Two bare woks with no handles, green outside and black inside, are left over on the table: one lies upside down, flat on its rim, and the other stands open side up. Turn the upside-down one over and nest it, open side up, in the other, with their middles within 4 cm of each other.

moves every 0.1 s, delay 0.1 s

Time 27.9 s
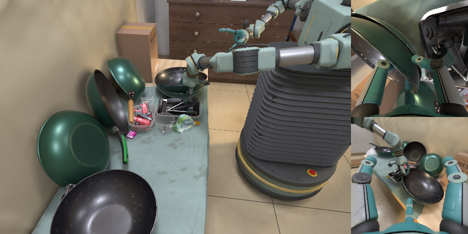C541 R574613545421507439444535575142t500418647i571541647m429541647e672573614 L516662498490589544521545413007t500515646i507494642m492494642e564582422

Lt500509499i510496503m491496503
Lt500509500i509496504m492497504
Lt500503501i506498503m494498503
L501498498i504499502
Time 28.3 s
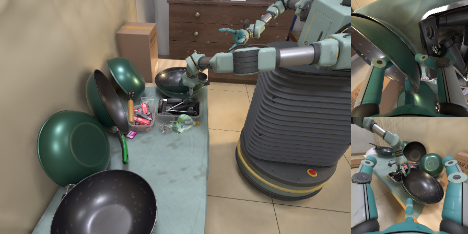C541 R574613545421507439444535575142t500418647i571541647m429541647e672573614 L516662498490589544521545413026t500524646i517489645m483490646e564582422

L502490496503500501500
L502481494506500502500
L503471492508500502500
L503466492509500502500
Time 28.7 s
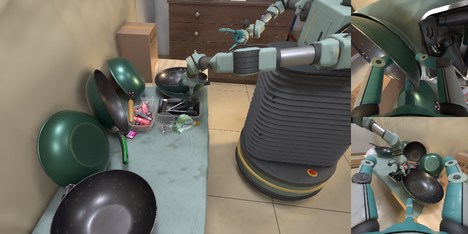C541 R574613545421507439444535575142t500418647i571541647m429541647e672573614 L517659498489587547520549415029t500523647i519489646m481489647e563580416

L502464494508500502500e499482475
L501464497507500501500e499483482
L501468499
L501474500503500500500
